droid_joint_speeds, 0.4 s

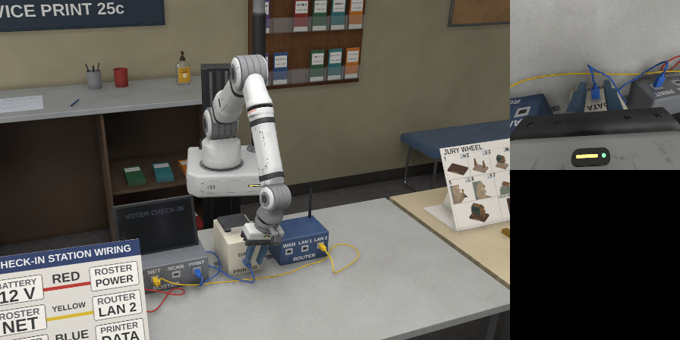R joints -14 46 103 161 -43 12, 558 73 82, -11 -25 -96, 30 -93 21, 28. Torso joints 576. Base. Camera 1823 -50 920, -91 9 -40, 10 100 1

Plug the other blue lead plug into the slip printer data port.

[-0.04, -0.41, 0.23, -0.33, 0.37, 0.27, 0.74, 0.000, 0.000, 0.000, 0.000]
